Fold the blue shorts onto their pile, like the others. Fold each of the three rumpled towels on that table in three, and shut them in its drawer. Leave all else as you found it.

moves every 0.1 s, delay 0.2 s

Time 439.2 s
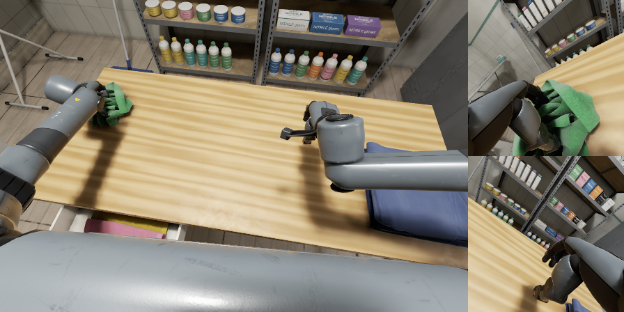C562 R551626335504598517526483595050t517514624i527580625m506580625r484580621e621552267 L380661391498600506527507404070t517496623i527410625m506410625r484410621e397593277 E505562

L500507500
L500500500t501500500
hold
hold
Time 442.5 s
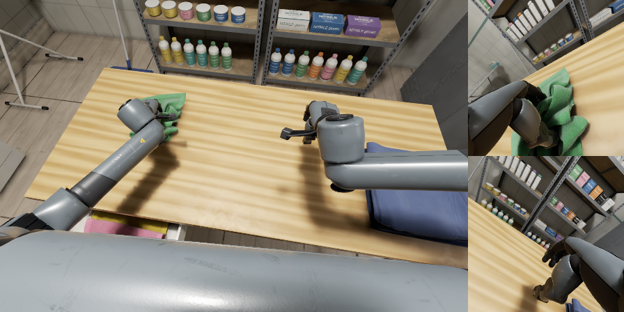C562 R551626335504598517526483595050t517514624i527580625m506580625r484580621e621552268 L434663371497600507523508403055t517489624i527418625m506417625r485423621e406608260 E505562

L525501492500501499500
L525501492
L526501492
L525500493
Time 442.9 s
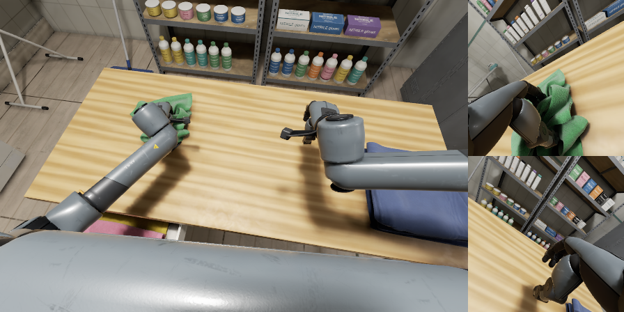C562 R551626335504598517526483595050t517514624i527580625m506580625r484580621e621552267 L445663368498600507523507403055t517489624i527418625m506417625r485423621e409611259 E505562

L525501493500501500500
L525501493e508503502
L525500493
L525501493500501500500
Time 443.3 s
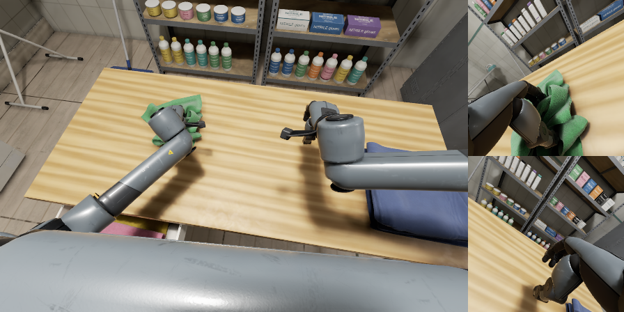C562 R551626335504598517526483595050t517514624i527580625m506580625r484580621e621552268 L456663365498600507522507403055t517489624i527418625m506417625r485423621e414613259 E505562

L526501493
L525500494
L525500494
L526501494500501500500
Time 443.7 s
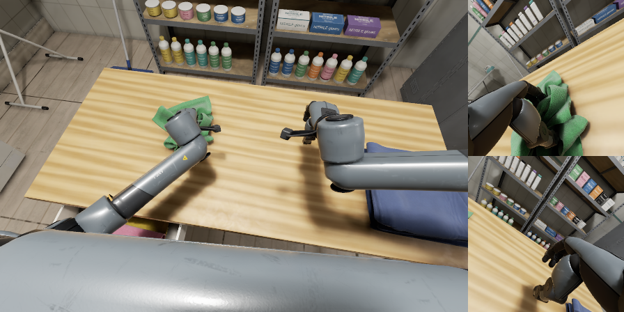C562 R551626335504598517526483595050t517514624i527580625m506580625r484580621e621552268 L466663362498600507521507403055t517489624i527418625m506417625r485423621e419615259 E505562

L526501493
L525501493e511502504
L525501494
L525500495
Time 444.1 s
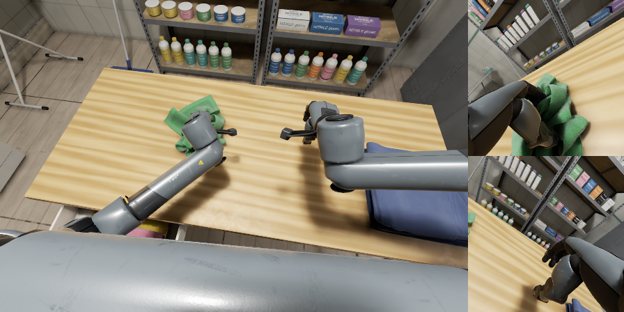C562 R551626335504598517526483595050t517514624i527580625m506580625r484580621e621552268 L478663358498600507520507402055t517489624i527418625m506417625r485423621e425617260 E505562

L526501494500501499500
L526501494
L526500494500501500500
L523500495
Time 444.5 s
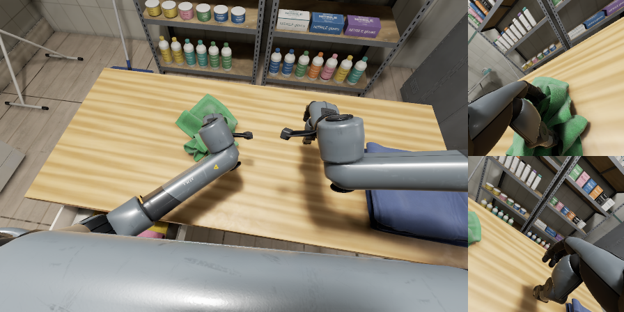C562 R551626335504598517526483595050t517514624i527580625m506580625r484580621e621552268 L488663356498600507520507402055t517489624i527418625m506417625r485423621e431618262 E505562

L519501496
L515501497
L510501498
L505500499
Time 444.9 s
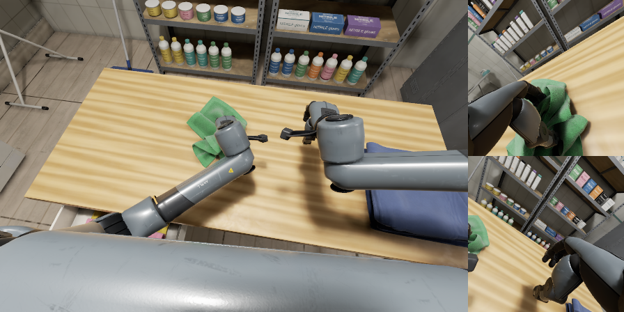C562 R551626335504598517526483595050t517514624i527580625m506580625r484580621e621552268 L499663354498600507519507402055t517489624i527418625m506417625r485423621e437619263 E505562

hold
hold
L502501498500501500500
L503501495500503500500
L505501492500504500500
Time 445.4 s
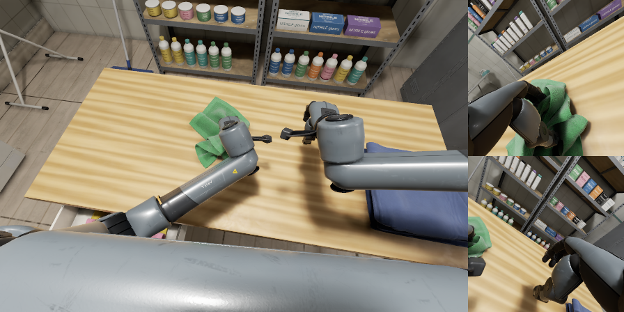C562 R551626335504598517526483595050t517514624i527580625m506580625r484580621e621552268 L501663353498600507519507402055t517489624i527418625m506417625r485423621e439619263 E505562

L506501489500504500500e494501497
L506501487500505500500
L506501485500506500500
L506501484500507500500
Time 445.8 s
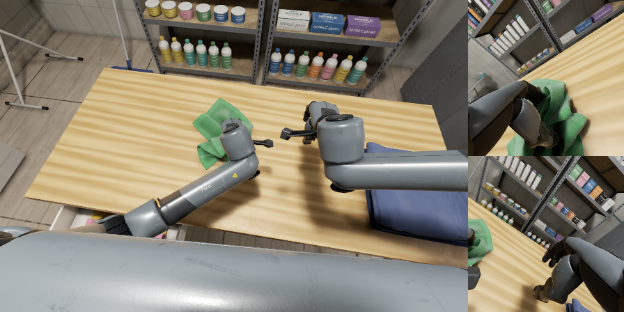C562 R551626335504598517526483595050t517514624i527580625m506580625r484580621e621552267 L503663350499600507514507401055t517489624i527418625m506417625r485423621e437619262 E505562

L505500484500507500500
L504500484500507500500
L504500484500507499500
L504500484500508499500
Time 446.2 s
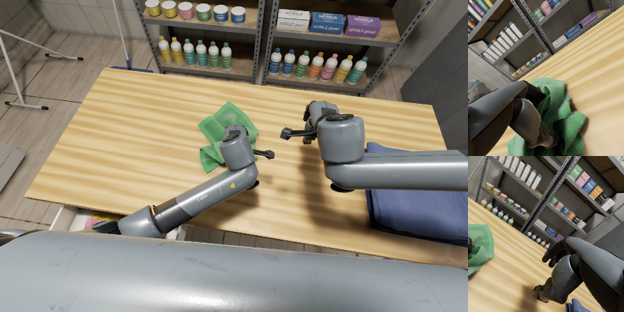C562 R551626335504598517526483595050t517514624i527580625m506580625r484580621e621552267 L505663343499600507504507400055t517489624i527418625m506417625r485423621e434619259 E505562

L503500483500508500500
L503500484500507500500
L503500484500507500500
L503500483500507500500
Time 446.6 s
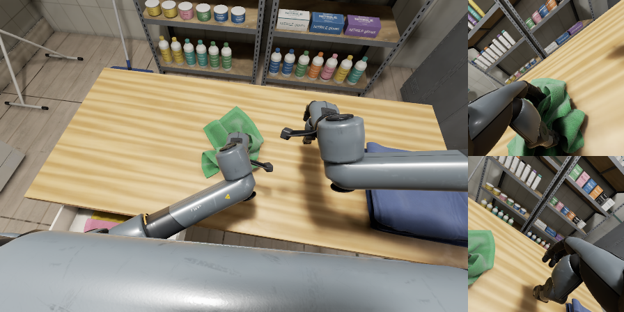C562 R551626335504598517526483595050t517514624i527580625m506580625r484580621e621552267 L507663336500600508492508401055t517489624i527418625m506417625r485423621e430619255 E505562

L503500483500507500500
L502500483499508500500e488497497
L501500483499507500500e487496497
L502500483500507500500
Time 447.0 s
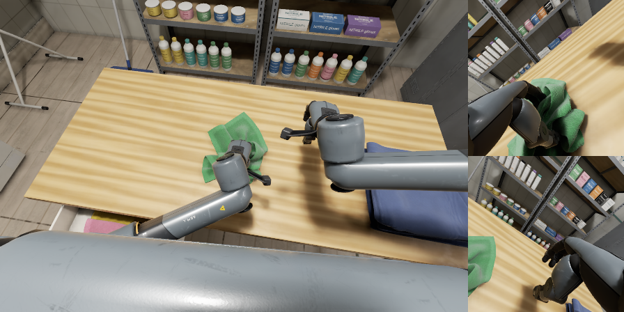C562 R551626335504598517526483595050t517514624i527580625m506580625r484580621e621552267 L508663329501600508482508402055t517489624i527418625m506417625r485423621e426619252 E505562

L501500483500507500500
L501500482500507500500
L500500482500507500500
L500500485500507500500
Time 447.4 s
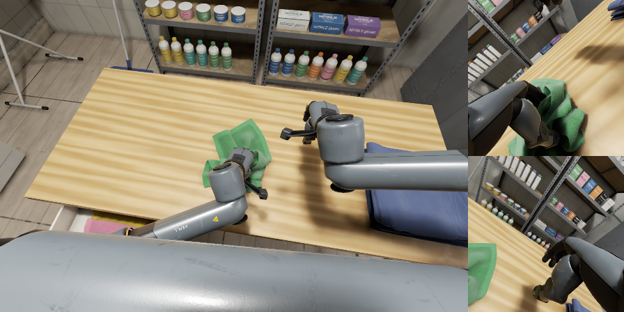C562 R551626335504598517526483595050t517514624i527580625m506580625r484580621e621552267 L508663322501600507471507405055t517489624i527418625m506417625r485423621e421618250 E505562

L499500486499506499500
L499500489499504499500
L499500493500503500500
L500500497
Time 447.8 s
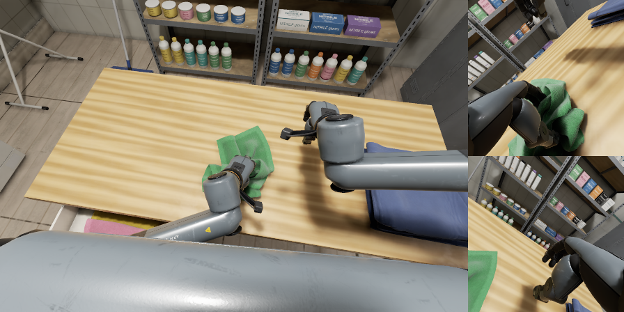C562 R551626335504598517526483595050t517514624i527580625m506580625r484580621e621552267 L508663315503600507461507408055t517489624i527418625m506417625r485423621e417616247 E505562

hold
hold
R500500501500499500500 L500494500
R500500502499499500500 L500487500
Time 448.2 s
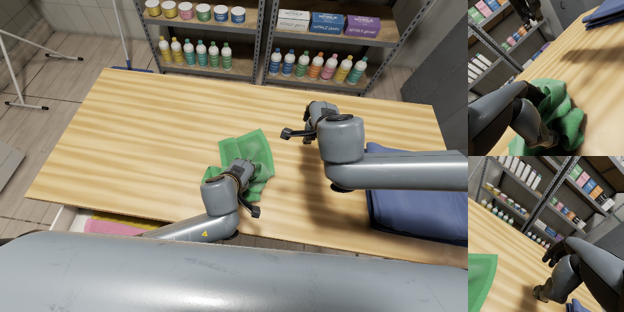C562 R551626335504598517526483595050t517514624i527580625m506580625r484580621e621552267 L508663313503600507459507409055t517490624i527418625m506417625r485423621e415616247 E505562

R499500503499498500500 L499481501
R498501504499497500500 L499476501
R497503506498496500500 L499475502t500502500i500499500m500499500r500497500e498499507
R495504508497495500500t500501500m500499500r500499500 L498478503i500498500m500498500r499494500
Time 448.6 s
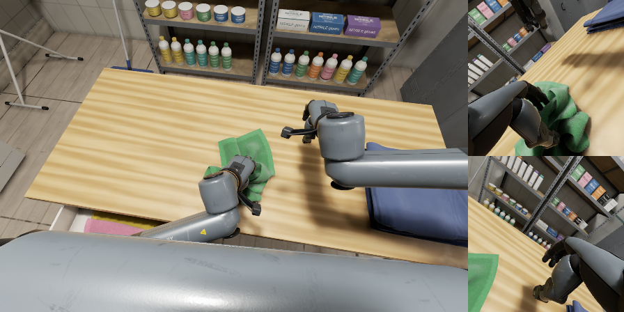C562 R551626336504599516523484596050t517514624i527580625m506580625r484580621e621552268 L508657313503600507459507409055t517490624i527418625m506418625r485423621e415616247 E505562

R493506510497492500500i500499500 L493484507499498501500t500503500i500496500m500496500r499490500
R491508512498490501500t500502500i500498500m500498500r500498500 L487489512498496501500t500500499i500499500m500499500r500495500
R489511514498489501500t500504500 L481491517497495501500
R486514515498489500500t500502500i500498500m500498500r500498500 L476492521497495501500i500503500m500503500r500503500
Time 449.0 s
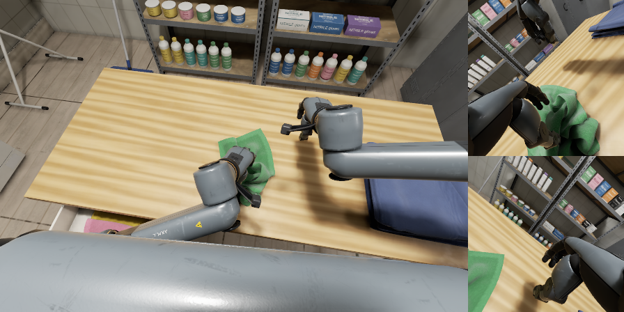C562 R549629339502599512514488598049t517514624i527580625m506579625r484580621e620552269 L506648315502600506461506408060t517492624i527415625m506415625r484416621e415615249 E505562

R484516515498489500500t500503500r500498500 L473494524498495501500t500498500i500501500m500501500r500503500
R483517515497490500500t500506499i500496499m500497499r500498500 L472496524498496501500t500491500i500504500m500503500r500505500
R483517513497490500500t500501500i500499500m500499500r500498500 L475498522498496501500t499495500i500504500m500504500
R482517512498490500500t500504500i500497500m500498500e487505517 L478500520499495501500t500492500i500504500m500503500r500504500
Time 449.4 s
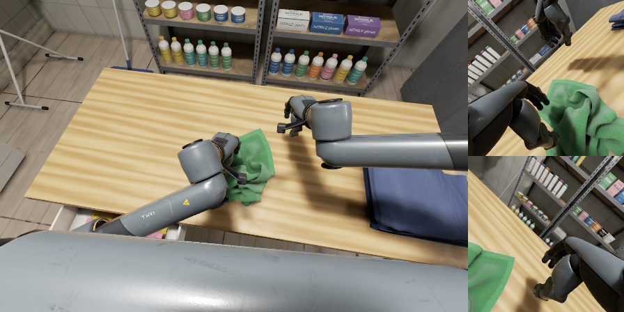C562 R543634345500600509499491600044t517517624i526578625m506577625r485578621e617555274 L497645323501600502467502406057t517490623i527417625m506417625r484417621e411613252 E505562

R482518511498491500500t500498500i500500501e486506517 L480502518499495500500t499500500m500502500r500502500
R481518511498492500500t500499500i500499500r500499500 L481503517500495500500t500498500i500502500m500501500r500503500
R480519510498492500500 L481505517500495500500t500492499i500505499m500504499e494495503
R479519510498492500500i500499500r500499500 L482507517500495500500t500501500i500501500m500501500r500502500
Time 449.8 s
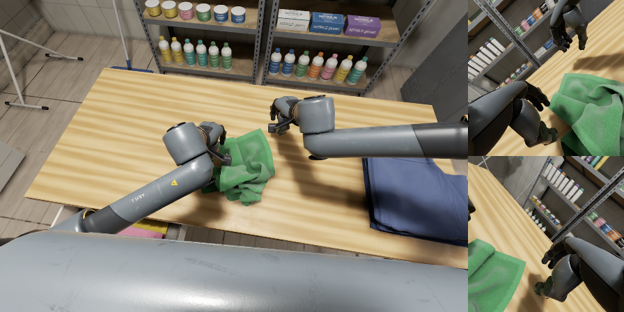C562 R535643351500600504483496598039t517520623i526575625m506575625r485576621e611558282 L486645333500600499474500403046t517483623i526421625m506420625r485422621e408611254 E505562

R480518508498493500500r500499500 L484507515500495500500t500496500i500503500m500502500
R483517507498494499500 L486507513501496501500t500502500m500502500r500501500
R487513505499495500500 L490506509501497501500t500498500i500501500m500501500
R490508503500497500500 L494504506500498500500t500494500i500503500m500502500
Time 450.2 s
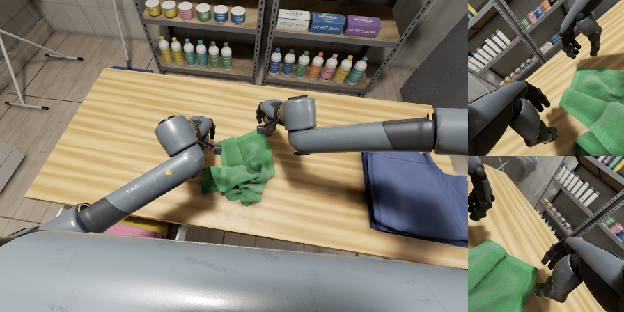C562 R527651355499600501473499596039t517519623i526575625m506575625r485575621e604563288 L479648339500600499481499402042t517481623i526423625m506422625r485424621e407610254 E505562

R495504501 L497502503t500501500i500501500
Li500500501
Li500499500
hold
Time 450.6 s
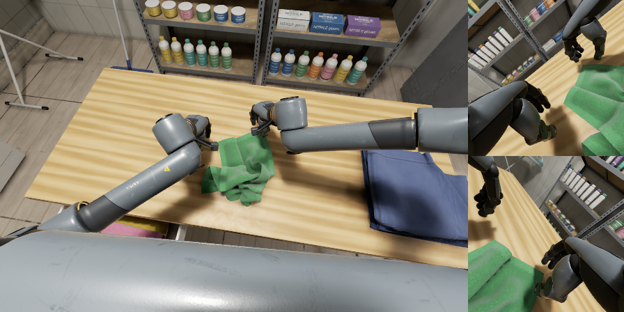C562 R523655356500600500468500595039t517519623i526574625m506575625r485575621e600566291 L476650342500600499484500401036t517478623i526426625m506424625r485424621e406610255 E505562

hold
R500502500500499500500
R500504500
R501507499500499500500
R502509499500498500500
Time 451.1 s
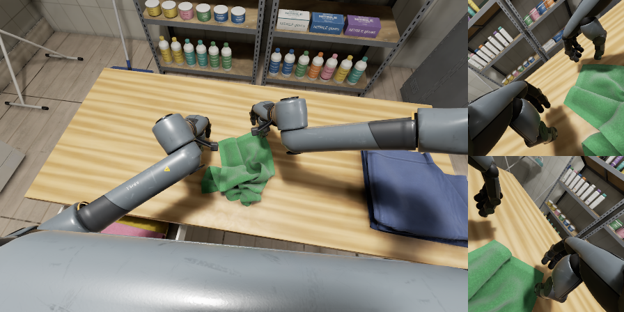C562 R523655356500600500468500595039t517519623i526574625m506575625r485575621e600566291 L476650342500600500484500401040t517481623i526425625m506425625r485424621e406610255 E505562

R502512500
R501513500500498500500
R502513500500498500500
R502513499500498500500
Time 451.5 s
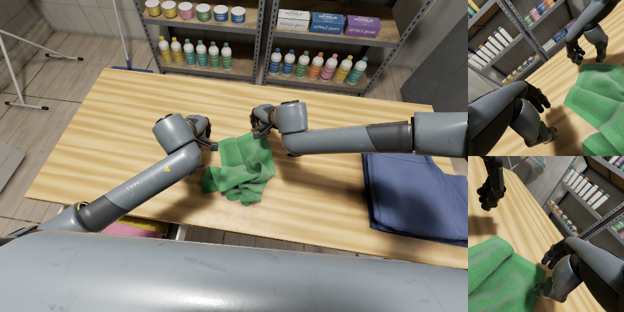C562 R523659356500600500466500594039t517519623i526574625m506575625r485575621e599568291 L476650342500600500484500401040t517481623i526425625m506425625r485424621e406610255 E505562

R502512499500498500500e498504500
R501510500500498501500
R501508501
R501506500500499500500
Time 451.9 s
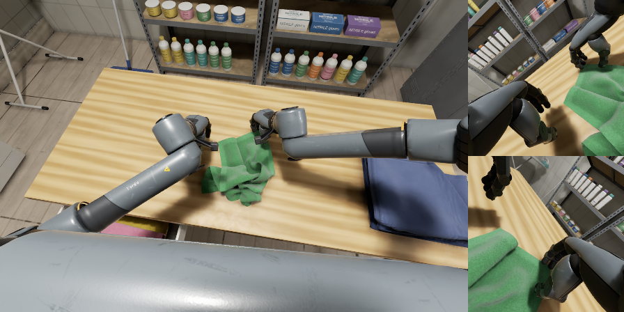C562 R524665356500600500463500593039t517519623i526574625m506575625r485575621e598571290 L476650342500600500484500401040t517481623i526425625m506425625r485424621e406610255 E505562

hold
hold
hold
R500501499
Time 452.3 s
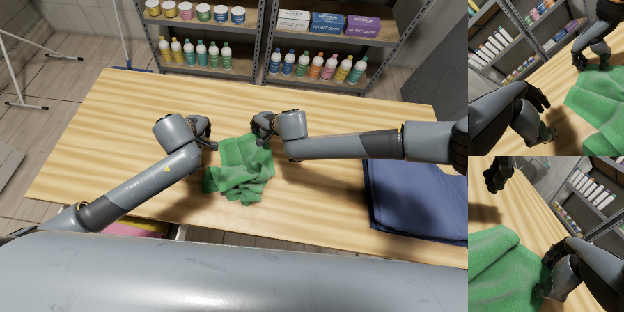C562 R524667356500600500461500592039t517519623i526574625m506575625r485575621e598572290 L476650342500600500484500401040t517481623i526425625m506425625r485424621e406610255 E505562

R500502499
R500503500
R500503500m500499500
Rt500501500
R500503500
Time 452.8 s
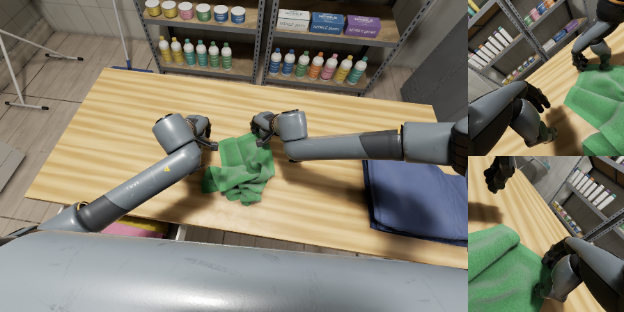C562 R524668356500600500461500592039t517519623i526574625m506575625r485575621e598573290 L476650342500600500484500401040t517481623i526425625m506425625r485424621e406610255 E505562

R500503499i500499500r500496500
Rt500508499i500495499m500498499r501494500
R501503498t501517497i499490498m500495499
R501503497t502527493i499485496m500492498r500496500
Rt503526492i499485496m500491498r500497500
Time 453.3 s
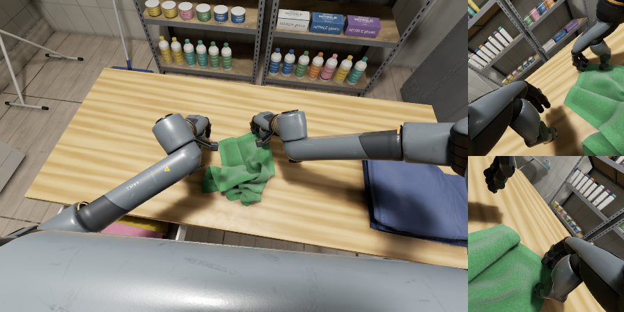C562 R524668356500600500461500592037t517520623i526573625m506574624r485572621e597573290 L476650342500600500484500401040t517481623i526425625m506425625r485424621e406610255 E505562

R501502498t502519493i499488497m500492498r500496500
R501502498i499491498m500493499r500495500
R501502498t501510497r500495500
R501502498t502512495i499489497m500494499r500495500
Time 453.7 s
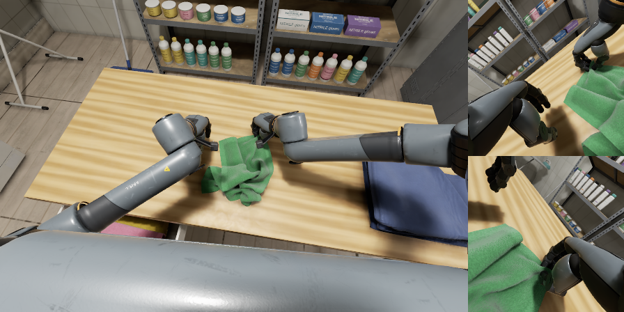C562 R525668355500600500461500592005t518542618i525561622m506565622r486567621e598573289 L476650342500600500484500401040t517481623i526425625m506425625r485424621e406610255 E505562

R502503498t502513495i499488497r500496500
R502503498t502514494i499487496m500494499r500497500
R502503497t502515494i499487496m500494499r500497500
R502504497i499486496m500493499
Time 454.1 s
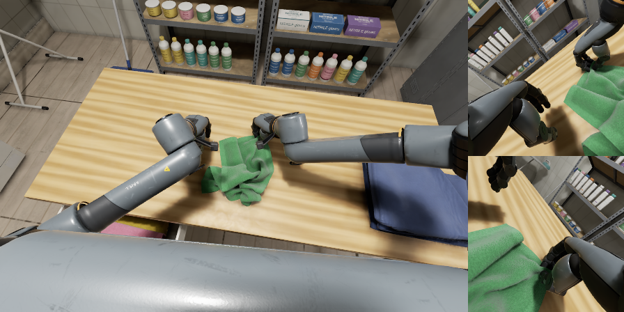C562 R525668355499600500461499592003t518542619i525561623m506562622r486562621e598574289 L476650342500600500484500401040t517481623i526425625m506425625r485424621e406610255 E505562

R502504497t502516493i499486495m500493498r500498500
R502504497t502517493i499485495m500492498r500498500
R502504497i499485495r500498500
R502504497t502518492
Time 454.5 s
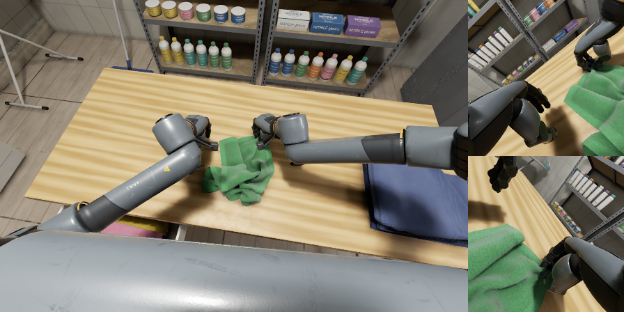C562 R525668354499600501461499592002t518542620i525560624m506561623r486558621e599574289 L476650342500600500484500401040t517481623i526425625m506425625r485424621e406610255 E505562

Rt502519492i499484494m500492497r500498500
Ri499483494
R501504498
Rt502520491m500491497r500499500
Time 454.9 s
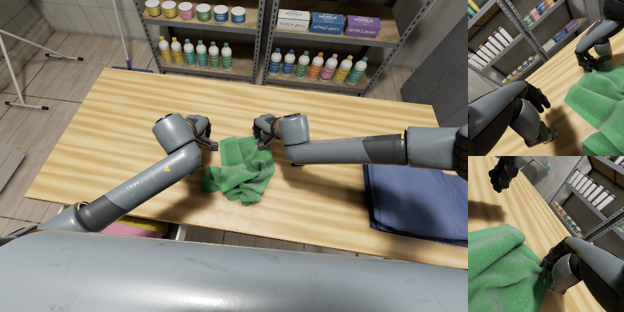C562 R525668354499600501461499592002t518542621i525560624m506560624r487555621e599574288 L476650342500600500484500401040t517481623i526425625m506425625r485424621e406610255 E505562

R501503499r500499500
Ri499482493
Rr500499500
Rm500491496r500499500
Rt502521490
hold
R502503499 L501500500500499500500
R504500499 L502501501500498500500
R506498500499501499500 L504503502501497500500m500501500r500501500
R508497502499503499500 L506503502501496500500
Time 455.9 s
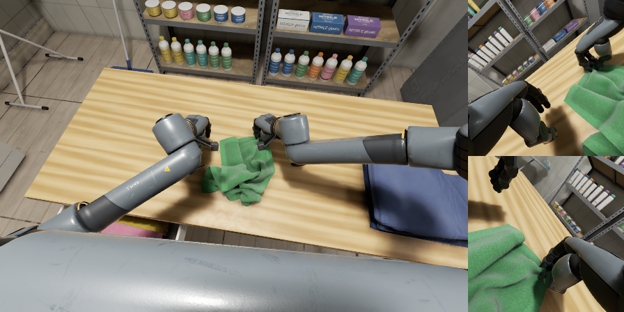C562 R525668354499600501461499592001t518542621i525560625m506559624r487554621e600573288 L476650342500600500484500401040t517481623i526425625m506425625r485424621e407610255 E505562

R511496503499504499500r500499500 L507503502500495500500
R513496503499505500500 L507504502500495500500
R513497503500505500500 L508505502500496500500
R514499503500506500500 L508505502500496500500
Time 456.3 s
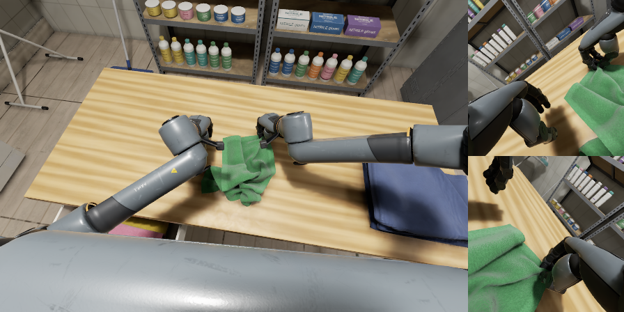C562 R529667354501600499465501594001t518541621i525559625m506559624r487553621e601572288 L478651343500600500490500400039t517481623i526425625m506425625r485425621e410612255 E505562

R515499504500506500500 L508504503500496500500
R516499503500506500500 L508504503500496500500
R517499502500506500500 L509503502500496500500
R517499503500506500500 L509503501500496500500
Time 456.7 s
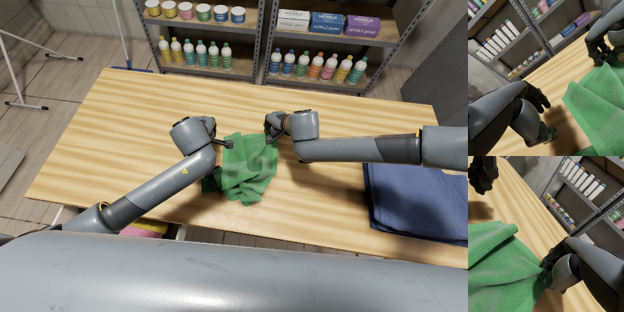C562 R535666355500600499473501596001t518541621i525559625m506559624r487553621e603571286 L482653344500600500496500400039t517481623i526425625m506426625r485425621e414614257 E505562

R517500503500506500500e505496497 L509503501500496500500
R519500502500507500500 L509503502500496500500
R518500502500506500500 L508503502500496500500
R516500502500505500500 L507501501500497500500
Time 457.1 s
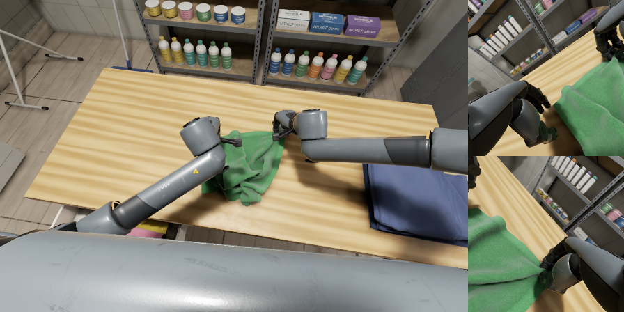C562 R542665357500600499482501598001t517541621i525559625m506559624r487553621e606570283 L486654345500600500503500400039t517481623i526425625m506426625r485425621e419616258 E505562

R514500502500504500500 L506501500500498500500t500498500i500501500m500501500r500501500
R510500501500503499500 L505501500500498500500t500494500i500503500m500502500
R506500500500502499500 Lt500499500i500501500m500501500
hold
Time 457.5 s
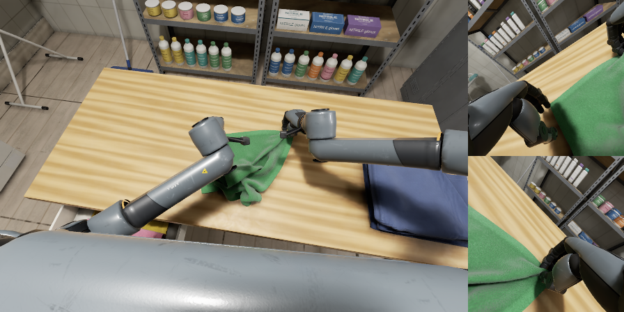C562 R549665357500600499490501599001t517541621i525559625m506559624r487553621e608569281 L489655345500600500507500400039t517481623i526425625m506426625r485425621e423617259 E505562

L500500500m500499500
Li500499500
hold
L501500502
L502500505
